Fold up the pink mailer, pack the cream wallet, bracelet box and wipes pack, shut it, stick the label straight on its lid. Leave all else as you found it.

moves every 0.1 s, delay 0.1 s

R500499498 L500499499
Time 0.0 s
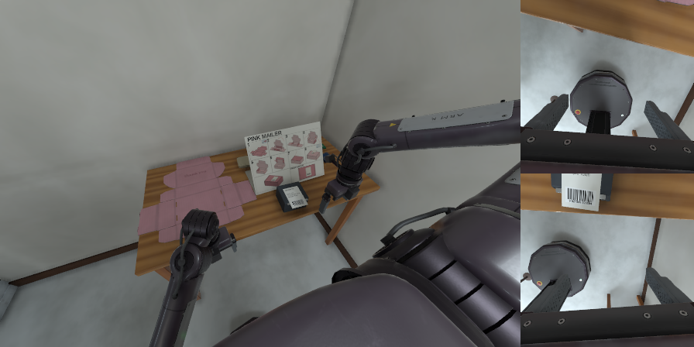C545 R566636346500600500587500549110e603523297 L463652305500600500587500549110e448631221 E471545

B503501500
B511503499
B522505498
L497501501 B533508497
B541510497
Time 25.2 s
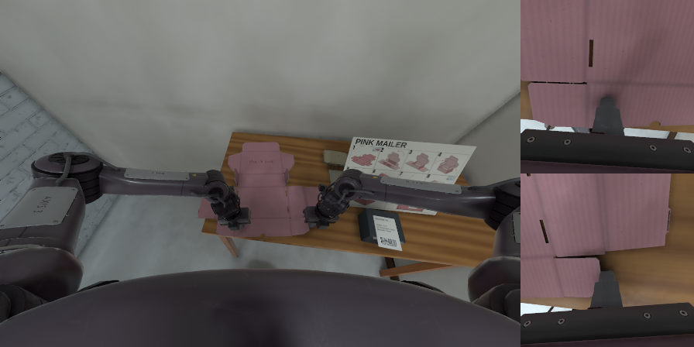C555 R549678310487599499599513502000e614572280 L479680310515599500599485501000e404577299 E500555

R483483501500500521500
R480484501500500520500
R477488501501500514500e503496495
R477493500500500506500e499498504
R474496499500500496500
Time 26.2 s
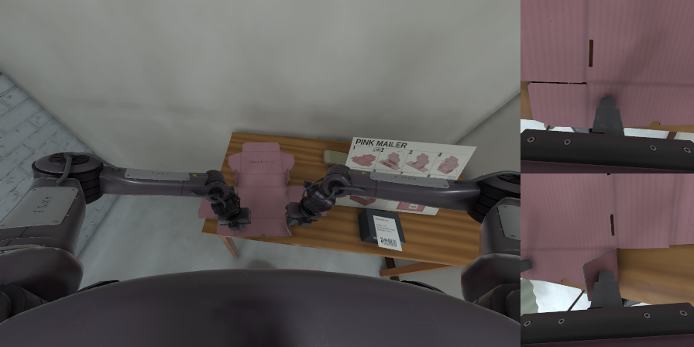C555 R526672310476597499597524501000e607575288 L480681310515599500599485501000e404577299 E500555

R486517499500500494500
R493514499500500497500
R498508499
R496501500
R477496500500500502500e485501509
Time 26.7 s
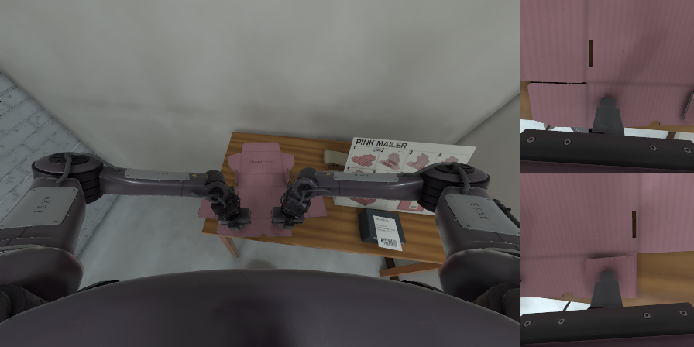C555 R519679310488599500599512501000e595581296 L480681310516599500599484501000e404577299 E500555

R458492499500500504500e474503514
R468498500
R486508500500500501500 L499507498
R497513500 L496493498
R501512499 L490479498500500502500e491485500
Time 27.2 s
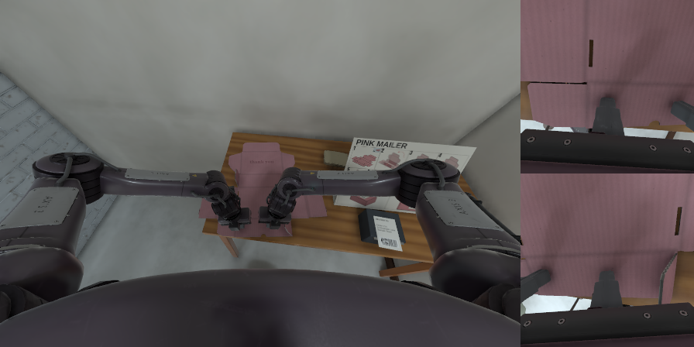C555 R507679310485599500599515501000e586583300 L480681309516599500599484501000e405577299 E500555

R501508499 L477478499500500504500
R501508499 L462488499500500507500
L456496499500500509500
L456498499499500509500
L457501499499500506500e481491486
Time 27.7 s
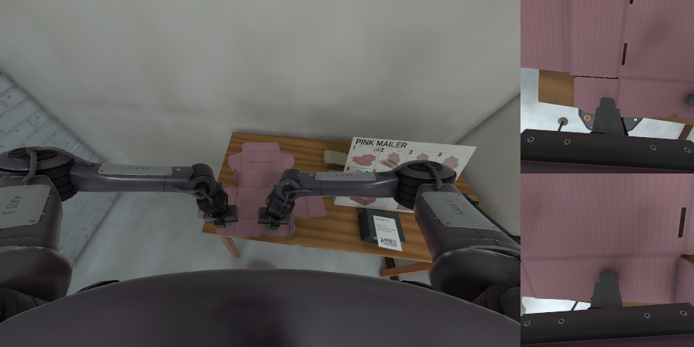C555 R506681310484599500599516502000e585584300 L465673309506600500600494501000e396570296 E500555

L461504499500500503500e480490484
L476504499e488496489
L492501500
hold
hold
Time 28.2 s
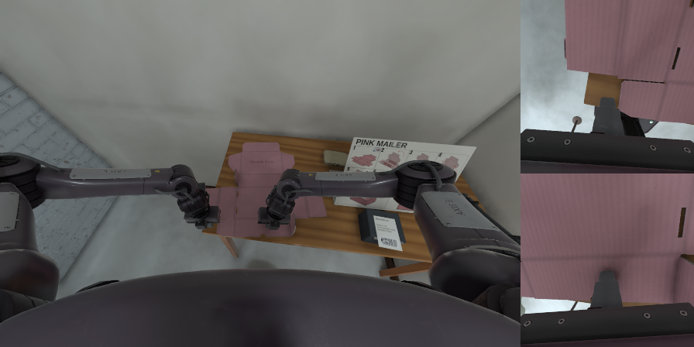C555 R507681310485599500599515502000e586584300 L449674309501600500600499501000e389566289 E500555

hold
hold
L500500501
hold
L501500501
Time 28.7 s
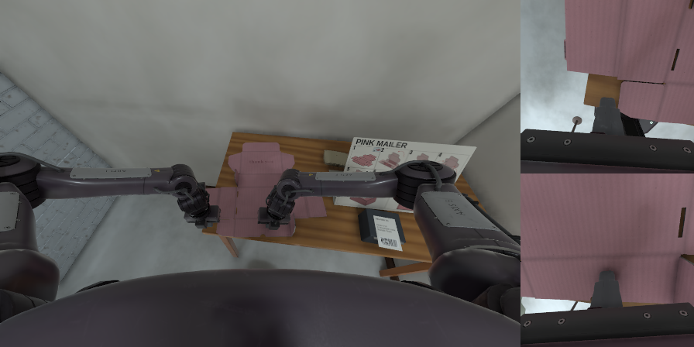C555 R506681310484599500599516502000e585584300 L449674309500600500600500501000e389566289 E500555

hold
hold
hold
L500510499
L501518499
L502517499
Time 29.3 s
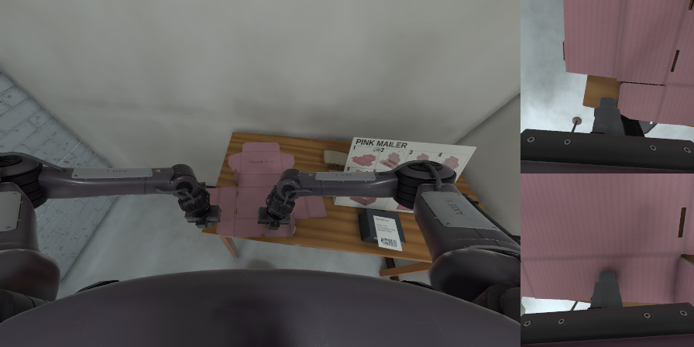C555 R506681310484599500599516502000e585584300 L449676309500600500600500501000e389567290 E500555

L503511500
L505506500
L507501500
L509501500
L507501500
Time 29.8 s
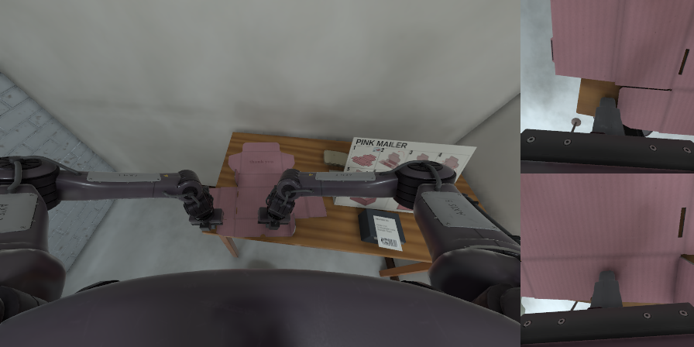C555 R506681310485599500599515502000e585584300 L451681309500600500600500501000e392571292 E500555

hold
L504501500
L504498500500500497500
L504495500500500494500
L505491500500500489500
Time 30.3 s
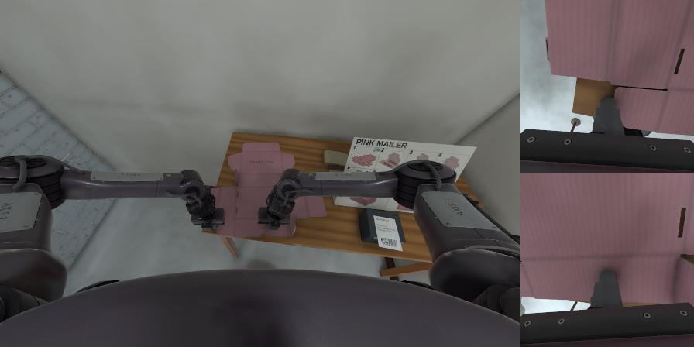C555 R507681310485599500599515502000e585584300 L452681309501600500600499502000e392571292 E500555

L506488500500500484500e477491477
L508486500500500481500e476491473
L511484500501500480500e478491473
L514483500501500480500e483494476
L517484500501500482500
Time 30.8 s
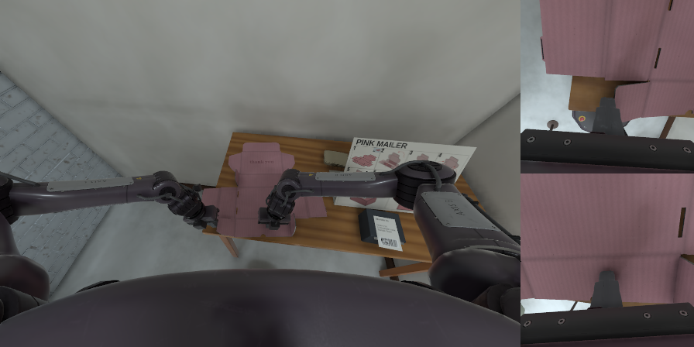C555 R507681310485599500599515502000e586584300 L454675309528596500596472502000e381567279 E500555

L521487500500500487500
L522492500500500494500
L526497501500500504500
L531501500500500513500
L534504500500500517500
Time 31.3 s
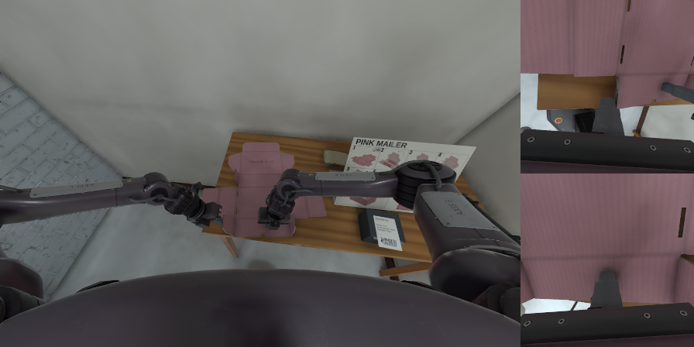C555 R507681310485599500599515502000e586584301 L464670310542591500591458502000e380567278 E500555

L534507501500500518500
L529513501500500515500e552510542
L523517500500500511500
L514517500500500507500
L507515499
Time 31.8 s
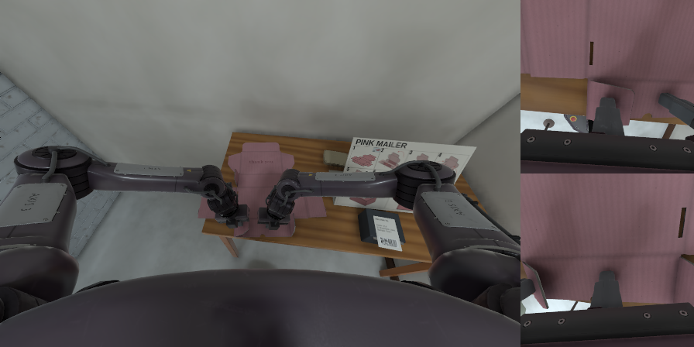C555 R506681310484599500599516502000e585584300 L480676310515599500599485502000e404573300 E500555

L502508499500500501500
L498500499500500500500
L486487499500500498500
L472474500500501496530
L463474499500503496500e460477478
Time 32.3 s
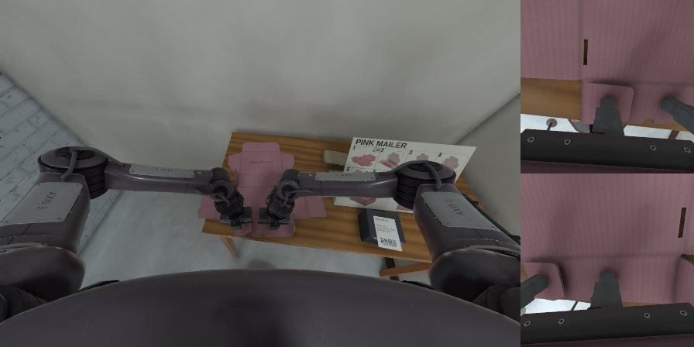C555 R506681310484599500599516502000e585584300 L480677309513599500599487502000e405574300 E500555

R501505500500500500530 L462480498500507499500e467477480
R501489503500497499500 L472481498501518503500
R500472508501493499500 L484480497501528506540
R501468517501482497500 L492480496502533507540
R503475523501472495540e483475517 L496482495503533506538
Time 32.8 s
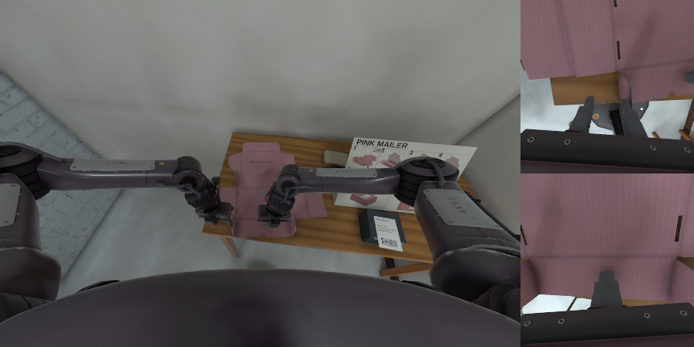C555 R506675311485599499599515507000e586581301 L464665308512599497596488476044e392563292 E500555

R501482524502468495540e481476516 L499488496504533506500
R500486522503468497540e485481511 L501494498506532505500
R500489518504468499540e491484507 L503497499507532504500
R500492514504467501540e495485505 L505498499507532505500
R499493512504467502536 L507498499507532505500e515493511
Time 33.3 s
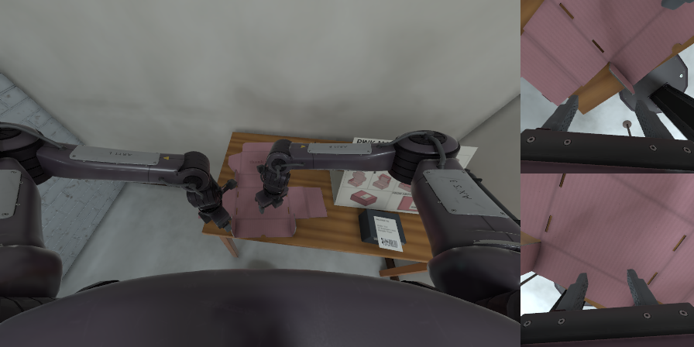C555 R507665324493600498579507561063e578569307 L463659307502600503563501423082e397557297 E500555

R500494513504467502500 L507498500507532504500e512492508
R499494513504468502500 L508497500507533504500
R499493512504468502500 L507497499507530504500
R499493513504467502500 L504499499504518502500
R499494512504469502500 L501500499501506501500
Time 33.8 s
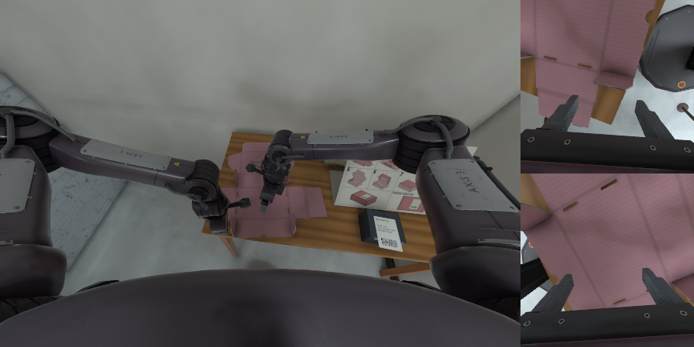C555 R506662331490599500528503596099e577563309 L467658307499599516507516402082e403553301 E500555

R499496506502481502500
hold
R501500499
hold
hold
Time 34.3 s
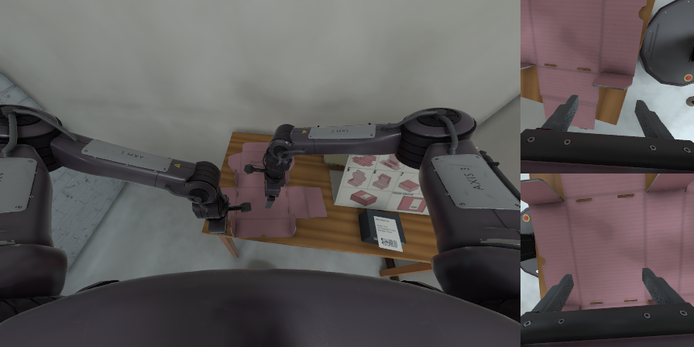C555 R505660335487599499499500600099e576560309 L467658307499599517501517401082e403553301 E500555

R500499499
hold
L501499498
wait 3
R494514501 L504512498
R488527502 L508525497
